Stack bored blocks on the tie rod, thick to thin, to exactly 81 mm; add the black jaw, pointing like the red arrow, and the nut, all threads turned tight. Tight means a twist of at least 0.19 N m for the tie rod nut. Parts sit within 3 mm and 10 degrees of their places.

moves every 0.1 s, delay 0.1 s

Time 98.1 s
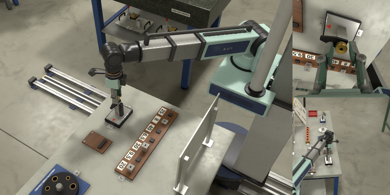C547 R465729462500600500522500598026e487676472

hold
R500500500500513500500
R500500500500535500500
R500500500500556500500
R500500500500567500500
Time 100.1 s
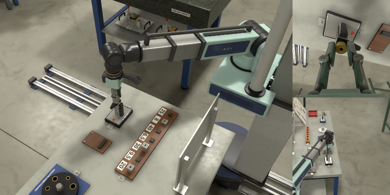C547 R465729462500600500459500409024e488677472

R500499500500572500500
R500499500500572500500
R500499500500572500500
R500499500500571500500
R500499500500571500500
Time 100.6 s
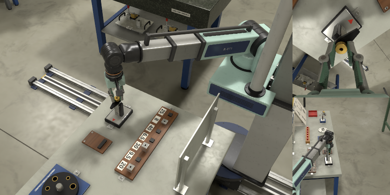C547 R465729462500600500401500490024e487677472

R500499500500572500500
R500499500500572500500
R500499500500559500500
R500499500500537500500
hold
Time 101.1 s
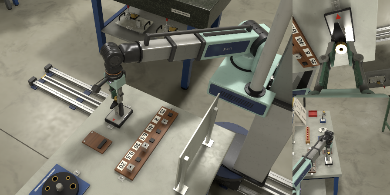C547 R465729462500600500436500577024e487677472

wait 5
R500498500
hold
hold
R500498500500500500510
R500498500500500500508
hold
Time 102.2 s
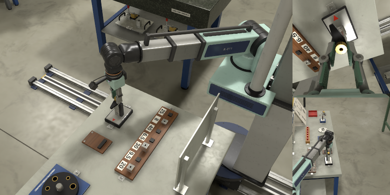C547 R465729462500600500442500582024e487677472

hold
hold
hold
R501500500500487500500
R500500500500465500500
R500500500500445500500
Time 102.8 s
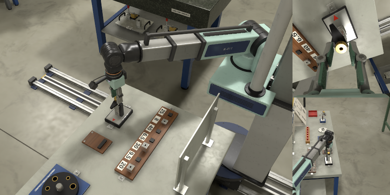C547 R465728462500600500437500577032e487676472

R500500500500433500500
R500500500500430500500
R500500500500428500500
R500500500500428500500
R500500500500428500500
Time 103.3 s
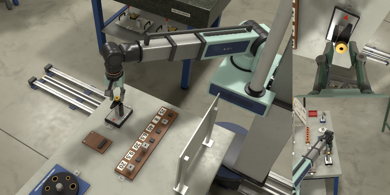C547 R465728462500600500400500492032e488676472

R500500500500429500500
R500500500500429500500
R500500500500428500500
R500500500500428500500
R500500500500428500500
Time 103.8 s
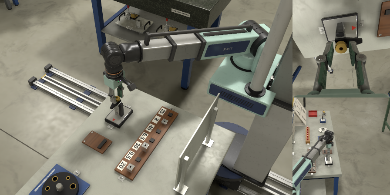C547 R465728462500600500457500410032e488676472

R500500500500429500500
R500500500501429500500
R500500500501428500500
R500500500500428500500
R500500500500428500500
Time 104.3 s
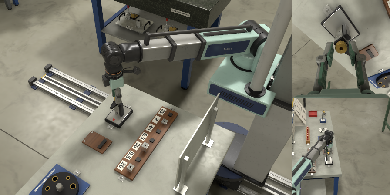C547 R465728462500600500557500418032e487676472

R500500500500429500500
R500500500500429500500
R500500500500428500500
R500500500500428500500
R500500500500428500500
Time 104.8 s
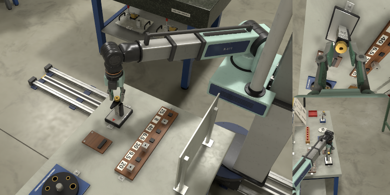C547 R465728462500600500600500508032e487676472

R500500500500429500500
R500500500500441500500
R500500500500463500500
hold
hold
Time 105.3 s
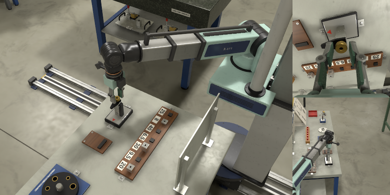C547 R465728462500600500561500579032e487676472

hold
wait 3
R500501500
hold
hold
hold
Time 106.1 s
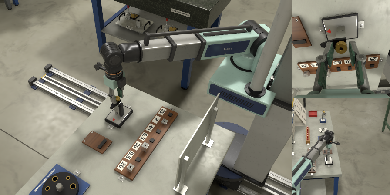C547 R465729462500600500560500580032e487676472

R500500500500500500468
hold
hold
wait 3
R500500500500504500500
R500500500500523500500
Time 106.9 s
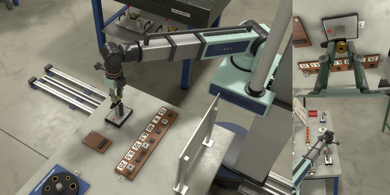C547 R465729462500600500560500580024e487676472

R500500500500545500500
R500500500500562500500
R500500500500569500500
R500500500500571500500
R500500500500572500500
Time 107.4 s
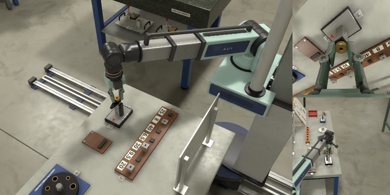C547 R465729462500600500598500521024e487676472

R500500500500572500500
R500500500500572500500
R500500500500572500500
R500500500500572500500
R500500500500572500500
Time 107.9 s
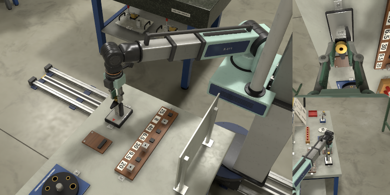C547 R465729462500600500567500426024e487676472

R500500500500572500500
R500500500500572500500
R500500500500572500500
R500500500500571500500
R500500500500571500500
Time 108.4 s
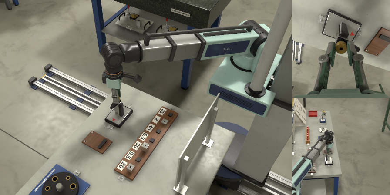C547 R465729462500600500469500405024e488676472

R500500500500571500500
R500500500500572500500
R500500500500572500500
R500500500500572500500
R500499500500572500500
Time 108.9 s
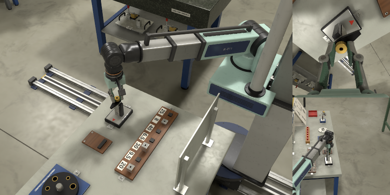C547 R465729462500600500402500479024e487677472

R500499500500572500500
R500499500500572500500
R500499500500568500500
R500499500500548500500
R500499500500526500500
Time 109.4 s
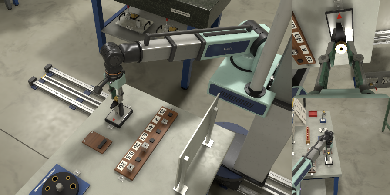C547 R465729462500600500431500573024e487677472

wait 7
R500498500
hold
hold
R500498500500500500510
R500498500500500500508
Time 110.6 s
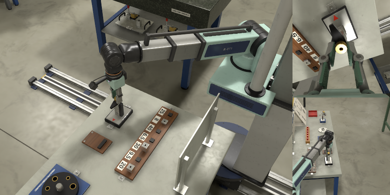C547 R465729462500600500442500582024e487676472

hold
hold
R500501500500487500500
R500501500500465500500
R500500500500445500500
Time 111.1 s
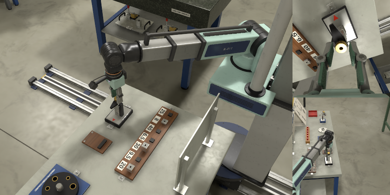C547 R465728462500600500437500577032e487676472

R500500500500433500500
R500500500500430500500
R500500500500428500500
R500500500500428500500
R500500500500428500500
